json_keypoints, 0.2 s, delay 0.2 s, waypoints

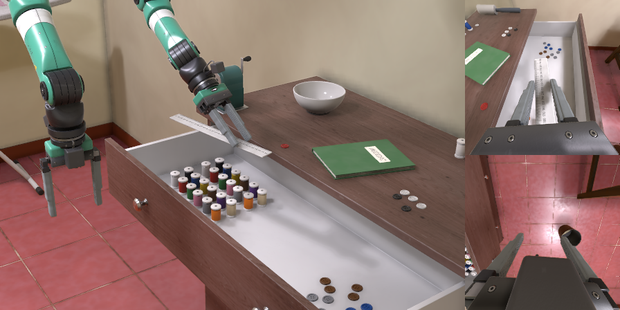R 424 -177 74, 0 0 -100, 0 -100 0, 80. L 343 241 88, 73 22 -65, 29 -96 0, 33. Base. Camera 1584 -475 758, -78 44 -44, 49 87 0
{"right": {"points": [424.3, -176.7, 194.3, 424.1, -126.9, 74.2, 424.1, -226.9, 74.4]}, "left": {"points": [254.8, 214.7, 165.7, 350.2, 215.7, 88.2, 335.1, 266.3, 88.3]}, "base": [0.0, 0.0, 0.000]}

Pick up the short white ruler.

{"right": {"points": [423.7, -176.1, 194.9, 423.5, -126.1, 74.9, 423.5, -226.1, 74.9]}, "left": {"points": [254.9, 214.3, 165.5, 348.8, 221.2, 88.0, 335.8, 262.5, 88.0]}, "base": [16.1, -29.5, 0.024]}
